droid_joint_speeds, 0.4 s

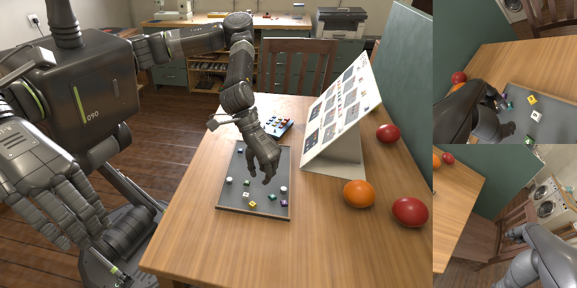R joints 104 73 -56 127 -96 98 -128, 410 -294 289, 0 0 -100, 100 0 0, 96, tips 15 -12 123, 21 106 124, 4 106 125, -13 107 122, -28 104 102. L joints 110 38 -113 109 58 -51 67, 539 99 68, 0 0 -100, -94 33 0, 13, tips 15 -27 124, 15 -67 125, 6 -44 74, -10 -40 66, -21 -39 59. Torso joints 190. Camera 704 -387 560, -42 68 -60, 87 50 -4

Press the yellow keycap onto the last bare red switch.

[0.00, -0.01, 0.00, 0.00, 0.00, 0.01, 0.01, 0.00, 0.000, 0.000, 0.000, 0.000, 0.000, 0.000, 0.000, 0.000, 0.000, 0.000, 0.000, 0.000, 0.000, 0.000, 0.000, -0.17, -0.28, 0.05, -0.19, -0.11, -0.03, 0.10, 0.86, 0.000, 0.000, 0.000, 0.000, 0.000, 0.000, 0.000, 0.000, 0.000, 0.000, 0.000, 0.000, 0.000, 0.000, 0.000, 0.000]
